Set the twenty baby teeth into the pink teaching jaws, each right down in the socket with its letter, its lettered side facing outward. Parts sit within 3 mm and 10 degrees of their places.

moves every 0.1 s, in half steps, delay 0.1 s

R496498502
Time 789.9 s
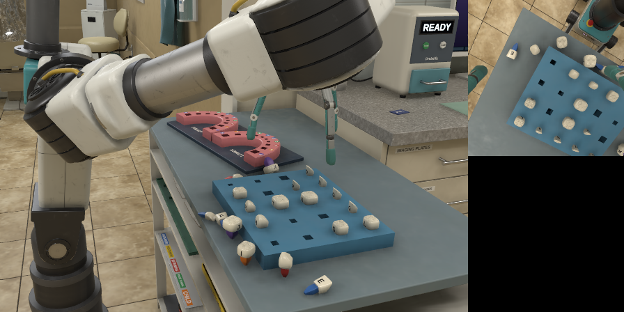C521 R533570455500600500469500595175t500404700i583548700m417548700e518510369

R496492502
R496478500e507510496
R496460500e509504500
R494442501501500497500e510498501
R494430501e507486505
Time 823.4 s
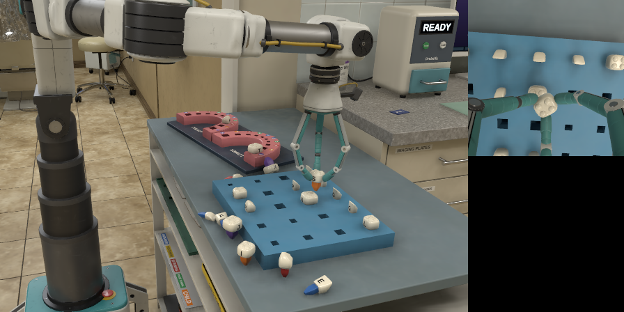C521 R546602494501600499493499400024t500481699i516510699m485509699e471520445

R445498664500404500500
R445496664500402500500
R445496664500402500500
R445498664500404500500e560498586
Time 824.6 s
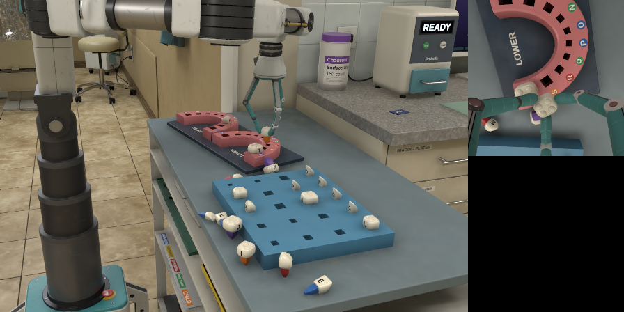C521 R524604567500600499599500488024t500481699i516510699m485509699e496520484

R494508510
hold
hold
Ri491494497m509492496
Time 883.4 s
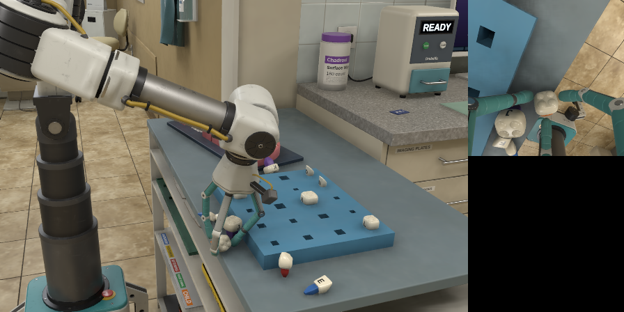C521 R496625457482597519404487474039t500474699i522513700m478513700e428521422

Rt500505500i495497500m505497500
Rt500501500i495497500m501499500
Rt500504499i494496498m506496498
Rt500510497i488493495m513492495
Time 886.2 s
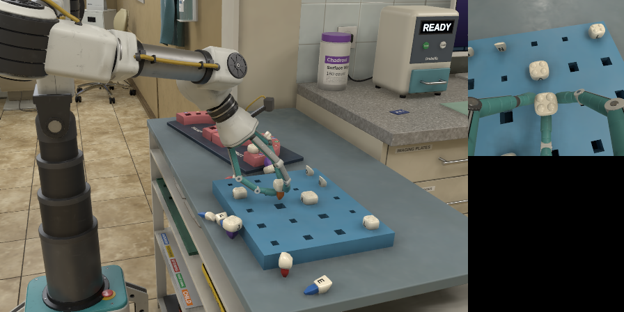C521 R526609488556582509472529409025t500479699i518509699m487508698e426522422

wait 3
R497498499
Rm500498500
hold
hold
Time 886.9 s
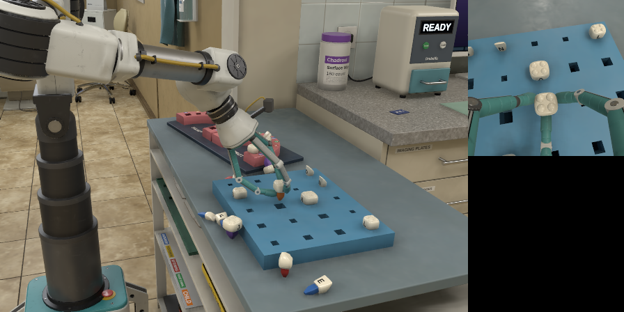C521 R526610488557582509472529409025t500479699i518510699m487508698e426522422

hold
R498510501496496493500t501508498i493491497m499498500
R498522501495492487500i493492497
R496532502495490487500t500507498i494492497m499499500
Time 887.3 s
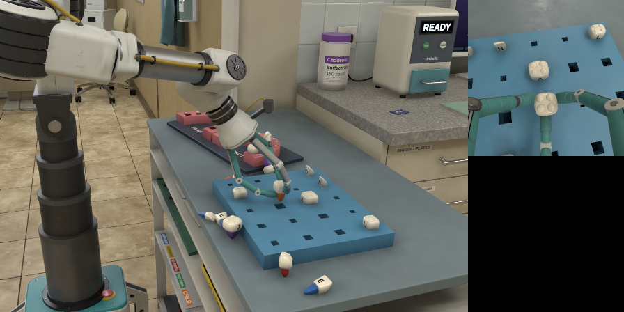C521 R527610488558581509473529408025t500479699i517510699m486507699e426522422

R496532502t500505499i495494498
R496522502t500502500i499498500
Rt500499500i501500500m500501500
R498500501499500498500t500499500m499501500
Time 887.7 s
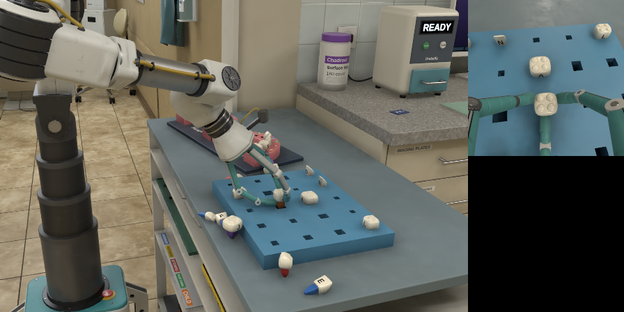C521 R527615488561578509478528407026t500478699i518511699m486507699e426522422

R496494502t500498500i502500500m498501500
Rt500498500i502501500m497501500
R498492501500500500500t500496500i504502500m497502500
R501494502499500507500t500498500i503501500
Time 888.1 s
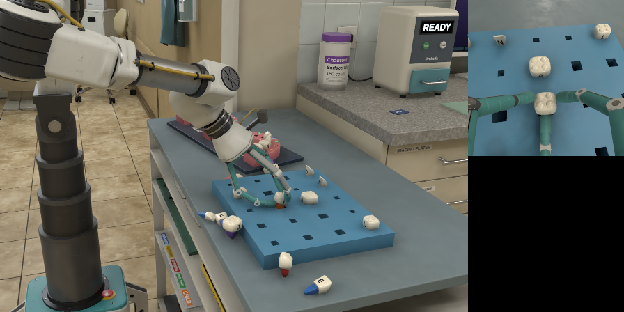C521 R527615488562578509478528407031t500476699i520511699m483509699e426522422

R503496501498500517500i502501500m496503500
R505498502496502530500t500501500m497502500
R507498505494502540500m497502500
R507498505492500545500t500499500m498502500
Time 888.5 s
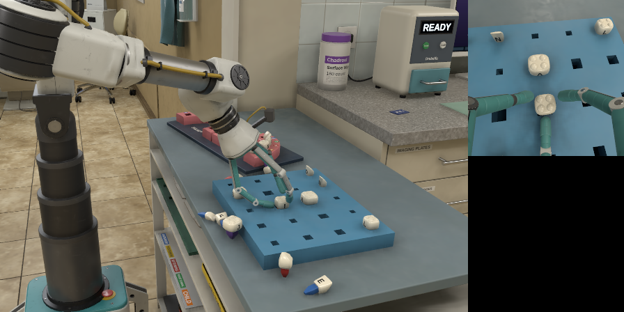C521 R527615487554584508475525406037t500474699i523513699m479511699e429522422

R508496507492500548500t500499500
R510498506492500548500m498501501
R510498506493500549500m498501501
R510498506492500548500
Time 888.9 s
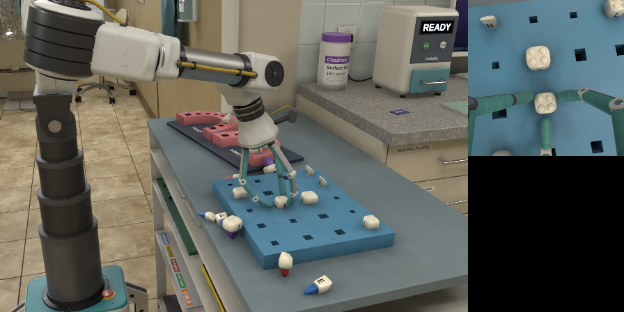C521 R527616488527596504469513406039t500473699i523513699m478513699e444523427

R507498505492500548500
R506500506491500539500i501501500
R505498504494500531500
R502498504
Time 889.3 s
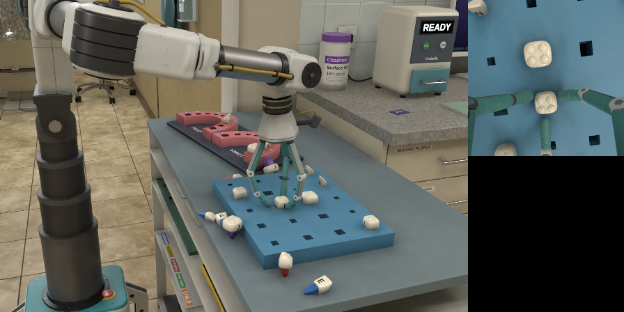C521 R527617488504600501467502405040t500473699i523513699m477513699e456524434

hold
R498498501499500503500
hold
hold
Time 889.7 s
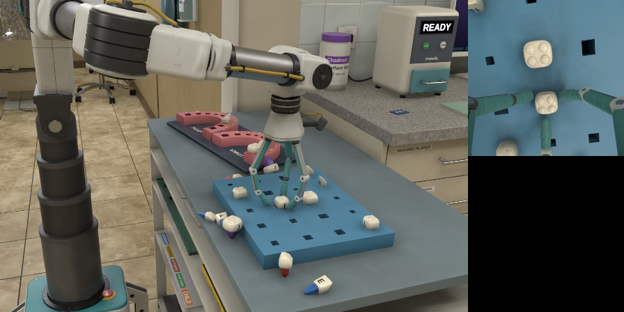C521 R527617488500600500467500405041t500473699i523513699m477513699e458524435

hold
hold
R498496501500492500500
R501498502500484500500
R503498501500478500500
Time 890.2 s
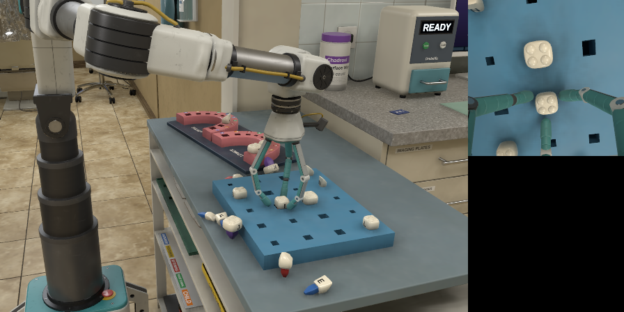C521 R527617488500600500468500405041t500473699i523513699m477513699e458524435

R504498503500478500500
R503498501500484500500
hold
hold
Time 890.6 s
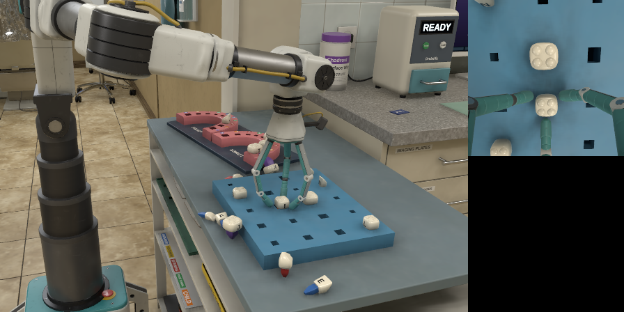C521 R528617488500600500479500402041t500473699i523513699m477513699e459524436

Rt500502500i498499500m502499500
Rt500504500i496498500m504498500
Rt500504500
Rt500504500i496498500m504498500
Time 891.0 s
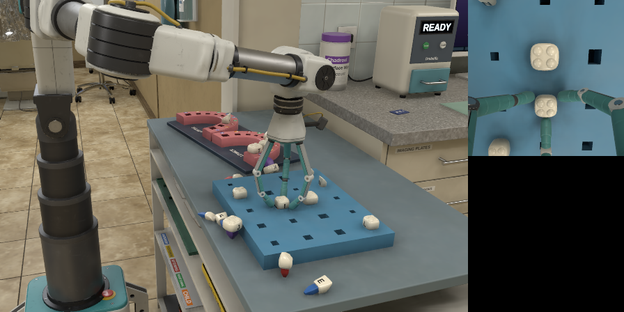C521 R528617488500600500480500402035t500476699i521512699m480512699e459524436

Rt500504500i496498500m504498500
Rt500504500m504498500
Rt500499500i501500500m500499500
Rt500504499i495497498m506496498
Rt500509497i489493496m511493496
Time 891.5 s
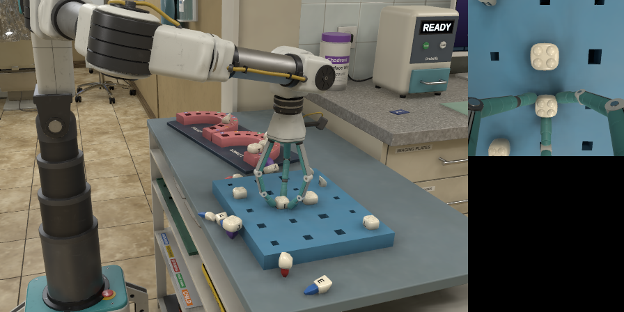C521 R528617488500600500480500402029t500479699i519511699m482510700e459524436

Rt500513496i484491495m516491494
hold
hold
R498470501i486491495
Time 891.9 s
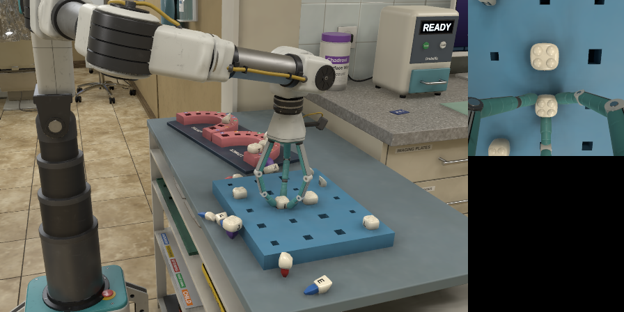C521 R528617488500600500480500402026t500481699i517510699m484509699e459524436

R497444506499498498500
R489424531499496498500e503482501
R478426564500492500500e514480509
R465446608500486500500
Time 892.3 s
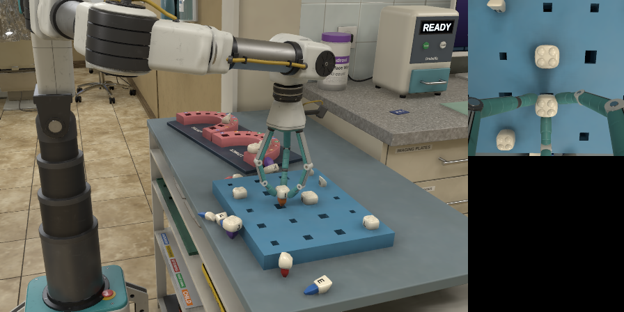C521 R528610490500600500481500402025t500481699i517510699m484509699e458523435

R457468639500482500500
R449486659500478500500
R447494667500478500500
R446496670501476502500e583498583
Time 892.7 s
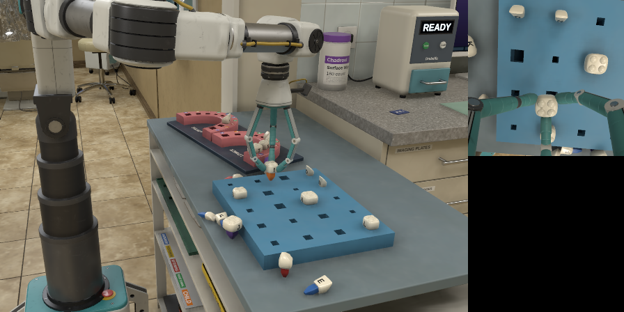C521 R522605511501600500491500400025t500481699i517510699m484509699e466521441

R444498671501478502500
R444498671500478500500
R444498671500478500500
R444498671502476499500
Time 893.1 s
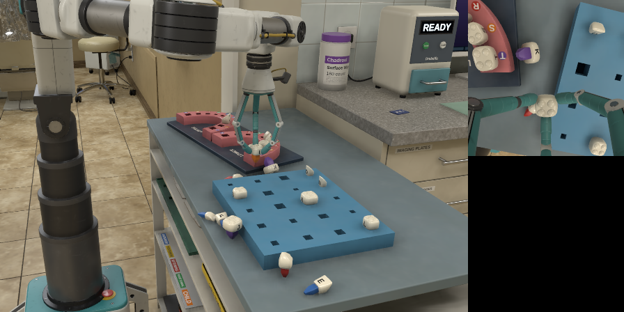C521 R515605538500600500503500400025t500481699i517510699m484509699e480521455

R446496670502476499500e571500628
R446498670502478499500
R446496670500478500500
R444498671501478502500
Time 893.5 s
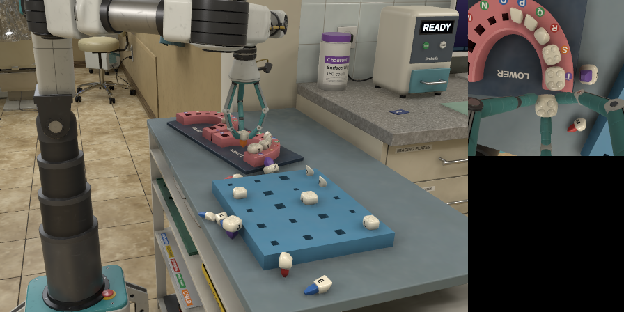C521 R507605568500600500518500402025t500481699i517510699m484509699e495521482

R444498671501478502500
R443498669502478499500
R445498668502478499500
R447498663502478499500e504502655
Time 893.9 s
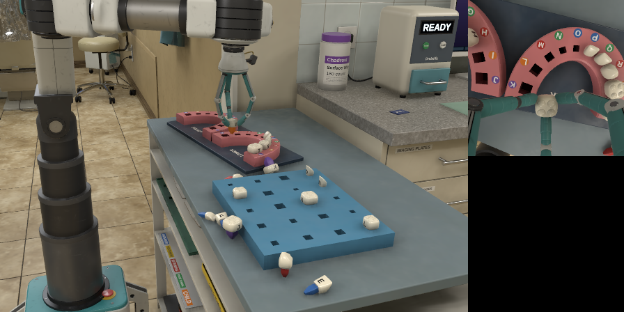C521 R499605595500600500529500404025t500481699i517510699m484509699e501523508

R451498654502478499500
R460502624502482499500
R470508591502488499500
R480508552502494499500
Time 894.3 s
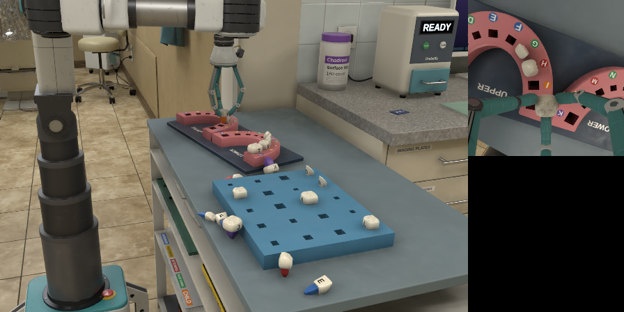C521 R493605615500600500539500408025t500481699i517510699m484509699e501523526

hold
hold
hold
Rt500510497i486490495
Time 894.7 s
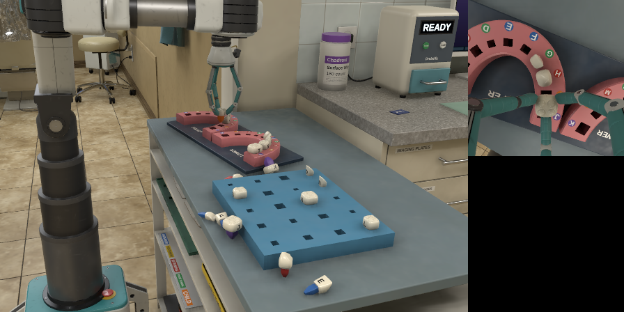C521 R492606620500600500540500408025t500481699i517510699m484509699e500524532

hold
R498506501
R499516503
R499528503
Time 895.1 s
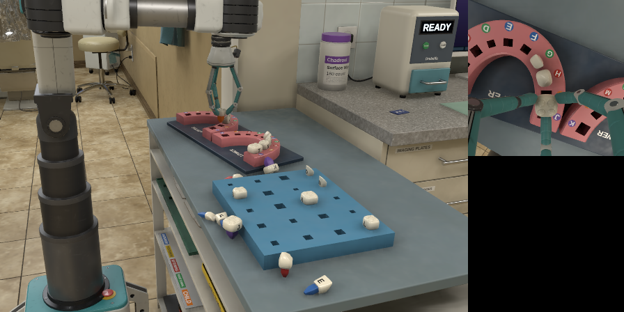C521 R492607620500600500540500408025t500481699i517510699m484509699e500524532

R499532503
R496532502
R496530502
R496526502t500505499i492495498m507496498
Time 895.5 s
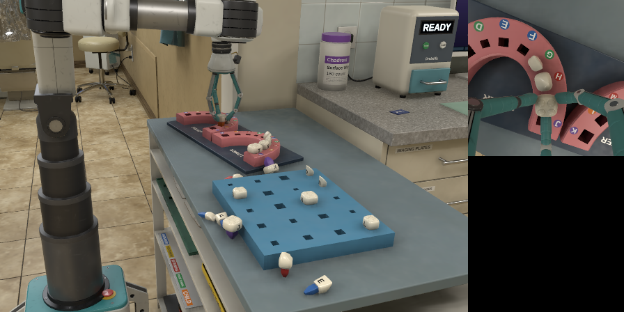C521 R492612620500600500540500408025t500481699i517510699m484509699e500526532

R498518501t500499500i500499500m501500500
R498510501i501500500m499500500
Rt500498500i501501500m499501500
Rt500498500i502501500m499501500
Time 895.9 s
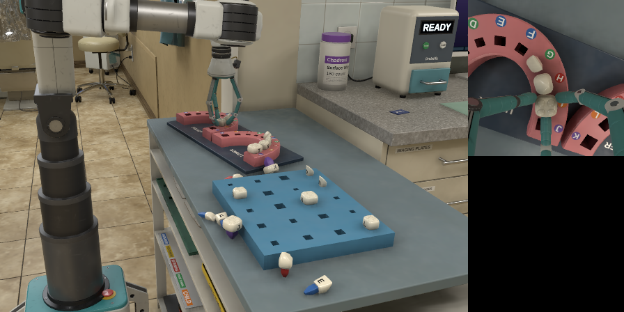C521 R492615620500600500540500408029t500479699i518511699m482510699e500528533

Rt500498500i503501500m498501500
Rt500495500i505502500m494504500
Ri504502500
Rm496502500
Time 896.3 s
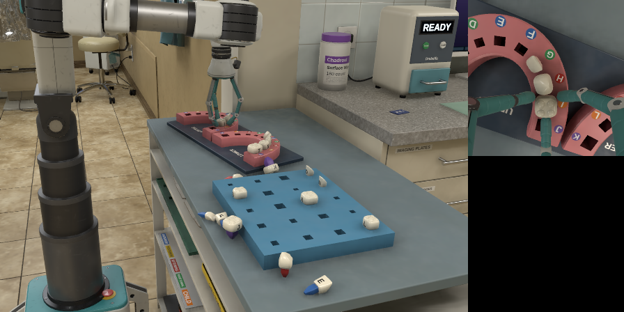C521 R492615620500600500540500408040t500474699i523513699m477513699e500528533

R496494502t500498500i501501500
R498474501
R498452492
R501446452499500498500
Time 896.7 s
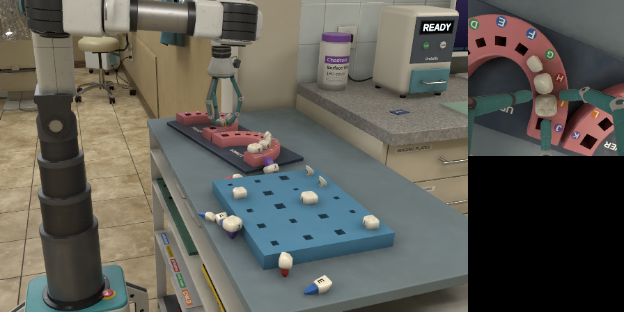C521 R492613620500600500540500408043t500472699i524514699m476514699e500528532

R503458405498502496500t500498500i502502500m498501500
R510476363
R511488339497504495500i502501500
R511496331497504495500m499501500
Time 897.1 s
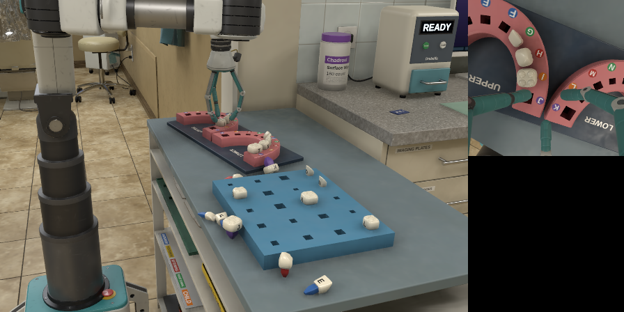C521 R493607606502600500539499408047t500470699i526515699m475515699e501523521

R510496329497504495500
R508498330497504495500e472488329
R510498329497504495500e458486325
R507498328497504495500e444488328
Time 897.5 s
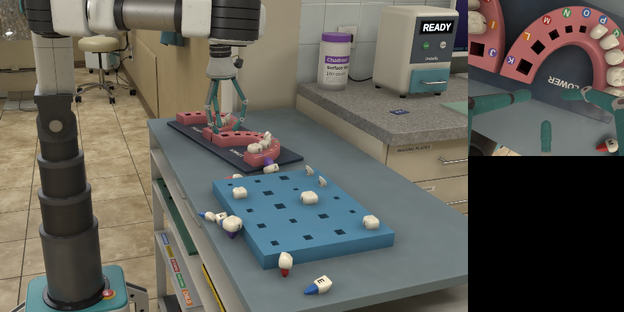C521 R495607578505600500537498407047t500470699i526515699m474515699e499522495

R509498327497504495500e429490325
R510498329497504495500
R510498329497504495500
R510498329497504495500
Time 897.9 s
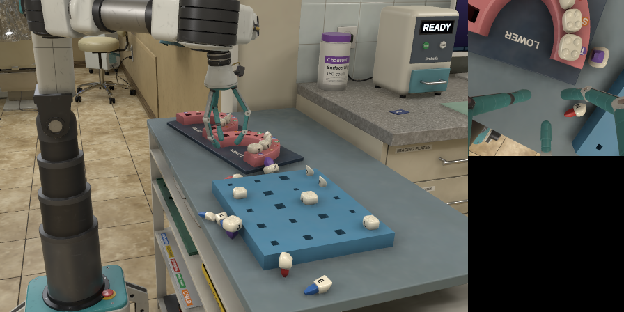C521 R496607550508600499535496407047t500470699i526515699m474515699e489520467

R510498329497504495500
R510498329497504495500
R510498329497504495500
R507498328497504495500
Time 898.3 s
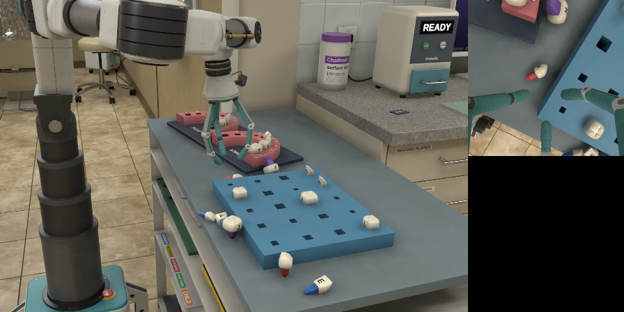C521 R498607523511599498533494406047t500470699i526515699m474515699e469521443

R507498328497504495500
R509496327499504494500
R510496329499504494500e337506433
R511496335499504494500
